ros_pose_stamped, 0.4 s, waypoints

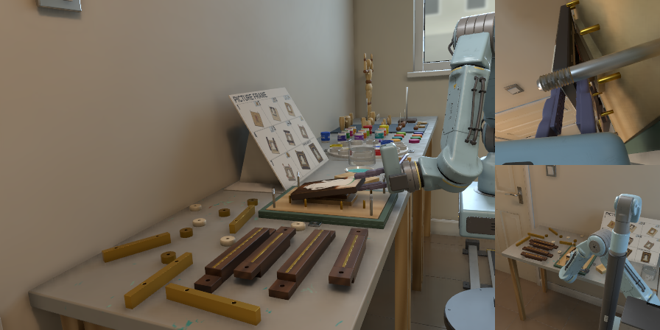R 385 505 53, 97 19 -18, -18 0 -98, 15. Base. Camera 202 1417 304, 45 -87 -20, -89 -44 -7
pose: {position: {x: 0.3849, y: 0.5048, z: 0.0530}, orientation: {x: -0.584, y: 0.498, z: -0.399, w: 0.501}}
gripper: {position: 0.0148}
base: {forward: 0.0000, left: 0.0000, turn_left: 0.000}

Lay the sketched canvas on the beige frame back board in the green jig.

pose: {position: {x: 0.3849, y: 0.5048, z: 0.0490}, orientation: {x: -0.581, y: 0.497, z: -0.401, w: 0.505}}
gripper: {position: 0.0000}
